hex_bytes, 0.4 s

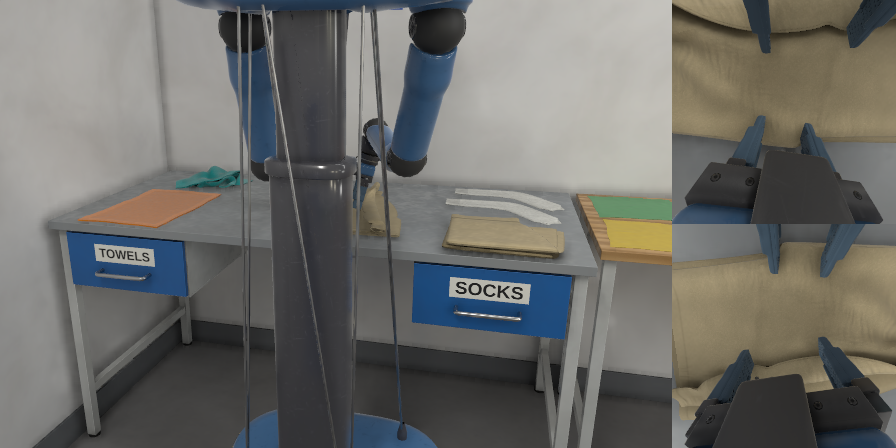R 63 492 1839, -26 97 1, 1 0 100, 93. L -50 502 1880, 30 95 -8, -27 0 -96, 52. Base. Camera 1319, 0 30 96, 100 0 0

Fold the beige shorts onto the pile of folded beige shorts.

8088057FB8048037F50167F78058037FD8077FD784800800800
